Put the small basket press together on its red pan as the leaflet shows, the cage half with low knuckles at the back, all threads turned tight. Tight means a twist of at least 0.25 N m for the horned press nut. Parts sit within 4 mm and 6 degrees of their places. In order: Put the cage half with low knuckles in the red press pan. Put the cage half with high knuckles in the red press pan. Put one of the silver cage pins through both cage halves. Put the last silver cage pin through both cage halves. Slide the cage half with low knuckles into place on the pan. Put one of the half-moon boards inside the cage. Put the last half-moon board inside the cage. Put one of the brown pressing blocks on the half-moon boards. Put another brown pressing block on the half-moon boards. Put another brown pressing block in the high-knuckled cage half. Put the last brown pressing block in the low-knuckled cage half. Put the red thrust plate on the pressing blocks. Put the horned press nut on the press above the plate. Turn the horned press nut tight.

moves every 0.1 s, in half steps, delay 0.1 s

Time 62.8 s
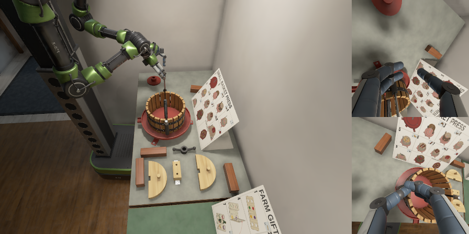C551 R481664457554583487530466411000t500494643i512497641m488515645e388631400 L475676496541591491587464533028t500523645i512478646m488478646e359621531

R498522499
R498528499
R498534499
R498538499
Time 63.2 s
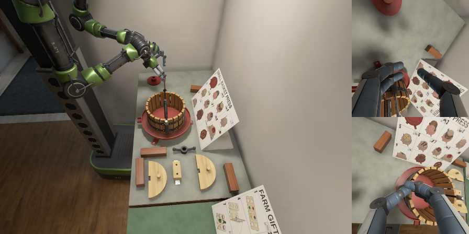C551 R481669457554583487531466411000t500494643i512497641m488515645e387631399 L475676496541591491587464533028t500523645i512478646m488478646e359621531

R496540499
R496542499
R496540499
R498540499
